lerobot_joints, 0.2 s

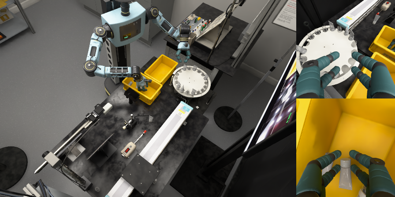R joints 69 49 -79 107 79 -71 108, 477 -121 834, 13 30 -95, 63 -76 -15, 15, tips 18 -16 131, 19 15 131, -19 18 132, -19 -19 132. L joints 37 32 -11 118 54 -95 92, 543 181 1019, 58 -41 -71, -57 -82 0, 24, tips 19 20 131, 19 -20 131, -19 -20 131, -19 21 131. Torso joints 634. Base. Camera 1170 -691 2110, -40 35 -85, 60 80 5
{"right_j1.pos": 68.6, "right_j2.pos": 49.2, "right_j3.pos": -78.8, "right_j4.pos": 107.5, "right_j5.pos": 78.5, "right_j6.pos": -70.7, "right_j7.pos": 107.9, "right_grip.pos": 14, "right_thumb_x.pos": 18.5, "right_thumb_y.pos": -16.2, "right_thumb_z.pos": 131.1, "right_index_x.pos": 18.6, "right_index_y.pos": 15.2, "right_index_z.pos": 131.0, "right_middle_x.pos": -18.6, "right_middle_y.pos": 18.4, "right_middle_z.pos": 132.1, "right_ring_x.pos": -18.6, "right_ring_y.pos": -18.7, "right_ring_z.pos": 132.2, "left_j1.pos": 37.1, "left_j2.pos": 32.3, "left_j3.pos": -10.9, "left_j4.pos": 117.9, "left_j5.pos": 54.3, "left_j6.pos": -94.9, "left_j7.pos": 91.6, "left_grip.pos": 21, "left_thumb_x.pos": 18.6, "left_thumb_y.pos": 19.8, "left_thumb_z.pos": 130.8, "left_index_x.pos": 18.6, "left_index_y.pos": -20.4, "left_index_z.pos": 130.7, "left_middle_x.pos": -18.6, "left_middle_y.pos": -20.3, "left_middle_z.pos": 131.2, "left_ring_x.pos": -18.6, "left_ring_y.pos": 20.5, "left_ring_z.pos": 131.0, "t1.pos": 634.5, "forward.pos": 0.0, "left.pos": 0.0, "turn_left.pos": 0.0}

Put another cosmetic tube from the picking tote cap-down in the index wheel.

{"right_j1.pos": 72.1, "right_j2.pos": 49.8, "right_j3.pos": -76.0, "right_j4.pos": 109.2, "right_j5.pos": 82.2, "right_j6.pos": -75.2, "right_j7.pos": 108.9, "right_grip.pos": 15, "right_thumb_x.pos": 18.5, "right_thumb_y.pos": -16.6, "right_thumb_z.pos": 131.2, "right_index_x.pos": 18.6, "right_index_y.pos": 16.3, "right_index_z.pos": 131.4, "right_middle_x.pos": -18.6, "right_middle_y.pos": 13.4, "right_middle_z.pos": 131.0, "right_ring_x.pos": -18.6, "right_ring_y.pos": -14.6, "right_ring_z.pos": 131.1, "left_j1.pos": 37.1, "left_j2.pos": 32.3, "left_j3.pos": -10.8, "left_j4.pos": 117.9, "left_j5.pos": 54.3, "left_j6.pos": -94.9, "left_j7.pos": 91.6, "left_grip.pos": 22, "left_thumb_x.pos": 18.6, "left_thumb_y.pos": 19.8, "left_thumb_z.pos": 130.9, "left_index_x.pos": 18.6, "left_index_y.pos": -20.3, "left_index_z.pos": 130.7, "left_middle_x.pos": -18.6, "left_middle_y.pos": -20.4, "left_middle_z.pos": 131.5, "left_ring_x.pos": -18.6, "left_ring_y.pos": 19.7, "left_ring_z.pos": 130.9, "t1.pos": 634.4, "forward.pos": 0.0, "left.pos": 0.0, "turn_left.pos": 0.0}
